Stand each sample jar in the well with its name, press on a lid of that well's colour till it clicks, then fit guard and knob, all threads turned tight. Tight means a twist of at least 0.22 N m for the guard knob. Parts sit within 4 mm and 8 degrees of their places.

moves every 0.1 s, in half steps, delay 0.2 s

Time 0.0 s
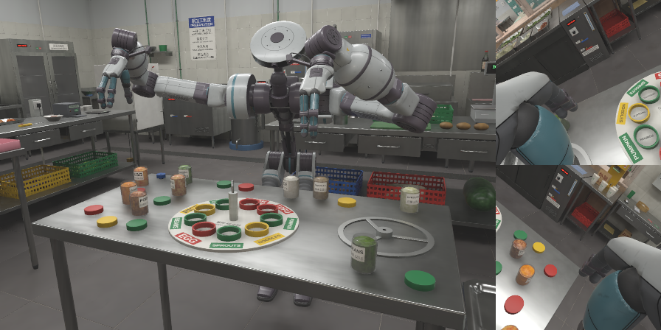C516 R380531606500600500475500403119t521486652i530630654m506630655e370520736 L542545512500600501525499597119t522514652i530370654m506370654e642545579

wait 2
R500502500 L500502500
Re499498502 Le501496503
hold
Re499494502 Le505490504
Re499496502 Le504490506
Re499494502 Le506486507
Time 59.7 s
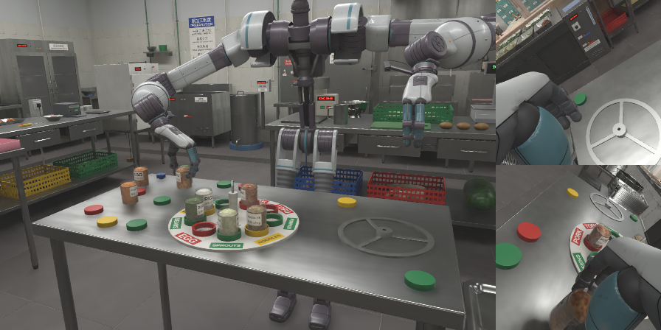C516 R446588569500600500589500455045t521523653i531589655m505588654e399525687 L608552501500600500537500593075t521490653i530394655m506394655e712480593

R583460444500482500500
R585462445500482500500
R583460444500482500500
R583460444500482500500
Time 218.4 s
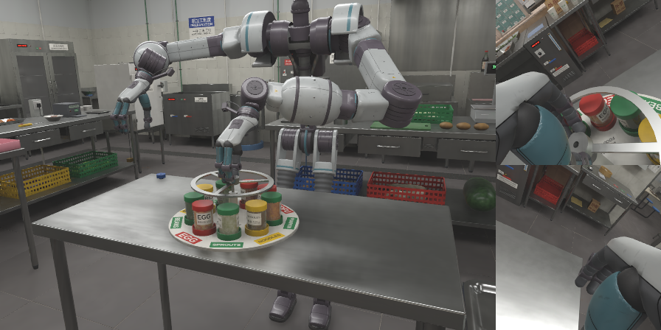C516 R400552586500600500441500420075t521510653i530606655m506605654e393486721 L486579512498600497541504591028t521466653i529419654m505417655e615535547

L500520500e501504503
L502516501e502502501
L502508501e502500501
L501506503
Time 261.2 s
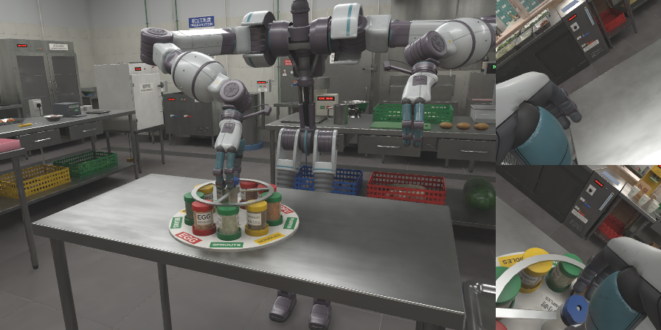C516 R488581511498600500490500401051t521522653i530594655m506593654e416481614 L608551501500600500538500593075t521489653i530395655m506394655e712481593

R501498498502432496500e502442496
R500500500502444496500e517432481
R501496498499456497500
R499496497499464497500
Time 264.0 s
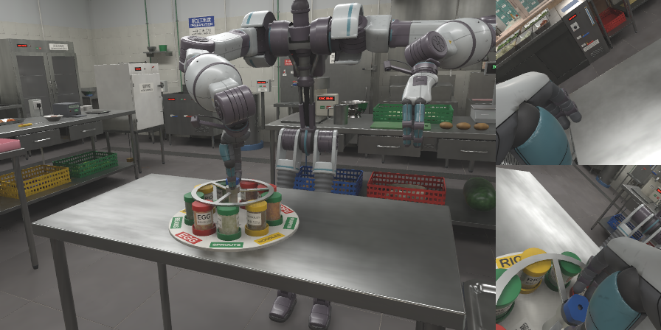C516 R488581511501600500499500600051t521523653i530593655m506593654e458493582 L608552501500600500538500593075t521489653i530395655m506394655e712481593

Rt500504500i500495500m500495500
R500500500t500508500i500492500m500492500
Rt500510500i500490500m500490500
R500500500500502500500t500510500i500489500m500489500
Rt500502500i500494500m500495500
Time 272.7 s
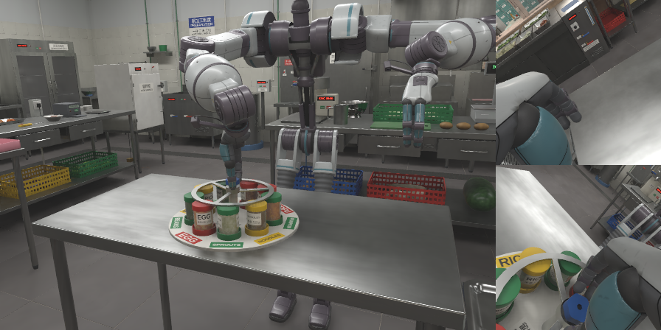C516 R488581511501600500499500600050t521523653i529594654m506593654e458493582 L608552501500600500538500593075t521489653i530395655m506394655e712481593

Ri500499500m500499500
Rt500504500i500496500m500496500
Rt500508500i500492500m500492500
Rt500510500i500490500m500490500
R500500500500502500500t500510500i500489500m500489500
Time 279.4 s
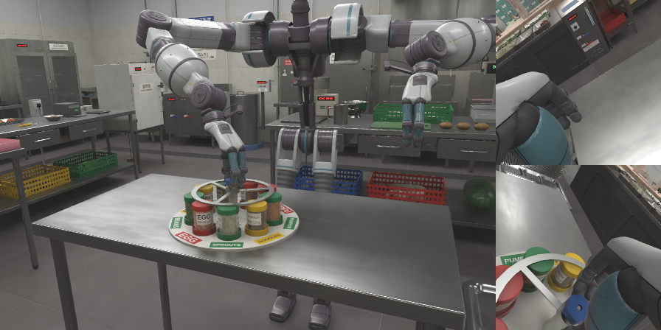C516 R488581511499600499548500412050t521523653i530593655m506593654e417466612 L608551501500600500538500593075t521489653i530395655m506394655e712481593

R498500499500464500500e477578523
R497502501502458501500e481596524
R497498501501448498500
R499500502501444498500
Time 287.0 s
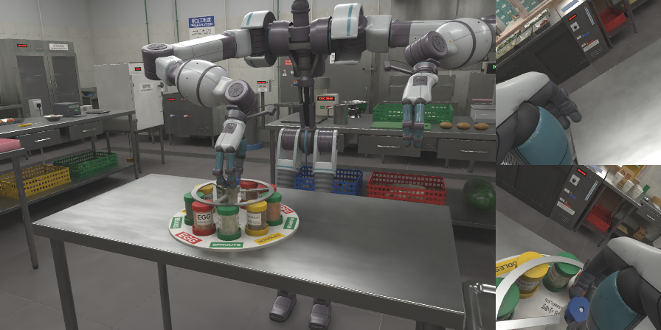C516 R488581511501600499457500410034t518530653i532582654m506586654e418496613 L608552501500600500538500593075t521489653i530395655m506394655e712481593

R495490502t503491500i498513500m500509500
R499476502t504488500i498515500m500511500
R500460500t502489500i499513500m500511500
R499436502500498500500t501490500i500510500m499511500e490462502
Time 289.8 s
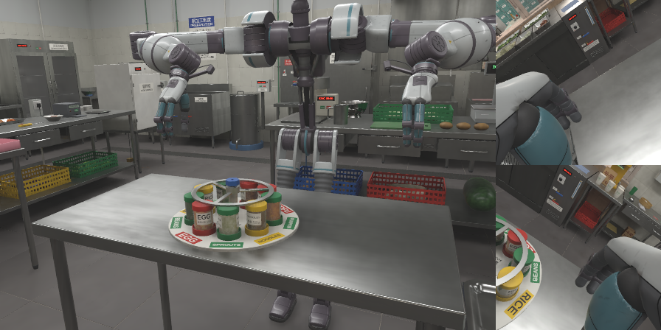C516 R441551557500600500463500407076t521510653i530606655m506606655e389478678 L608551501500600500538500593075t521489653i530395655m506394655e712481593

hold
hold
hold
hold
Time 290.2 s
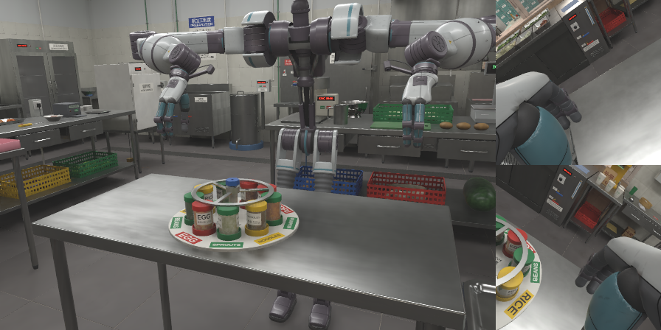C516 R442551557500600500463500407076t521510653i530606655m506606655e389478678 L608552501500600500538500593075t521489653i530395655m506394655e712481593

done
